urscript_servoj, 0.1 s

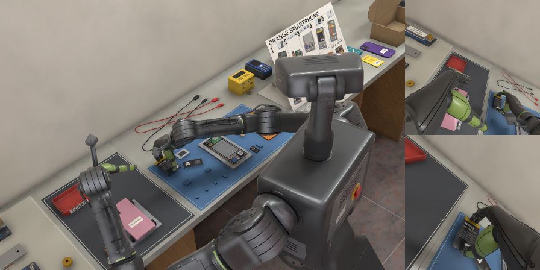R joints 59 14 -63 85 22 -89 66, 583 -40 41, 2 0 -100, 99 -17 2, 65, tips 15 8 125, 23 86 126, 6 89 125, -10 41 56, -22 41 52. L joints 47 41 -17 103 69 -86 79, 541 193 228, 3 -83 -56, -88 -29 38, 96, tips 15 12 123, 21 -106 124, 4 -106 125, -13 -107 122, -28 -104 102. Torso joints 434. Base. Camera -269 730 1148, 49 -57 -66, -80 -60 -8
servoj([1.0310, 0.2415, -1.1023, 1.4828, 0.3858, -1.5451, 1.1509]) # right
rq_move(84) # right
set_thumb([0.015, 0.008, 0.125]) # right
set_index([0.023, 0.086, 0.126]) # right
set_middle([0.006, 0.089, 0.125]) # right
set_ring([-0.010, 0.041, 0.056]) # right
set_little([-0.022, 0.041, 0.052]) # right
servoj([0.8192, 0.7171, -0.2907, 1.8053, 1.1970, -1.4971, 1.3717]) # left
rq_move(0) # left
set_thumb([0.015, 0.012, 0.123]) # left
set_index([0.021, -0.106, 0.124]) # left
set_middle([0.004, -0.106, 0.125]) # left
set_ring([-0.013, -0.107, 0.122]) # left
set_little([-0.028, -0.104, 0.102]) # left
set_torso([0.434])
set_base([0.000, 0.000, 0.0000])

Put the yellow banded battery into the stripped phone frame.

servoj([1.0311, 0.2496, -1.0986, 1.4987, 0.3893, -1.5542, 1.1504]) # right
rq_move(123) # right
set_thumb([0.016, 0.020, 0.124]) # right
set_index([0.023, 0.082, 0.126]) # right
set_middle([0.006, 0.082, 0.125]) # right
set_ring([-0.011, 0.042, 0.056]) # right
set_little([-0.021, 0.041, 0.052]) # right
